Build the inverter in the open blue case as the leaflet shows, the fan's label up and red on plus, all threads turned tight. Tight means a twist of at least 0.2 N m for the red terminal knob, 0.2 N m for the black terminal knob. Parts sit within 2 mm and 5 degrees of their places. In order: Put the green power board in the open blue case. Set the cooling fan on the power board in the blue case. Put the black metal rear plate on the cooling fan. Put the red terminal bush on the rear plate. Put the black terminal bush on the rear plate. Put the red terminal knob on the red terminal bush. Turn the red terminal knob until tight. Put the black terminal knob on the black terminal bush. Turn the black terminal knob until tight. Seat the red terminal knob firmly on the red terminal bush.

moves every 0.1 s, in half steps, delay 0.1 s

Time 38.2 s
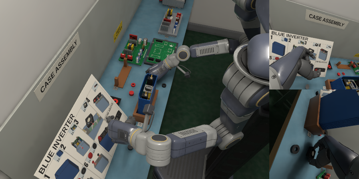C551 R524730452462585537430500429021t515521624i516571626m506543568r490540560l479540554e634664448 L489671357503565576600500496032t515486624i515421626m506456574r490460566l478461560e579672343

R501448499500496500500
R501420499500490500500m500501497r500501498l500501498
R501402496500486500500
R501394490500484500500
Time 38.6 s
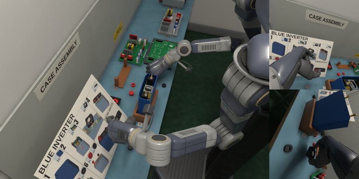C551 R524717451460585535434500425021t515521624i516571626m506544564r490541557l478542552e636663449 L489671357503565576600500496032t515486624i515421626m506456574r490460566l478461560e579672343

R501394484500484500500m500501499r499501499
R499396475500484500500
R497398465500484500500
R493404454500484500500
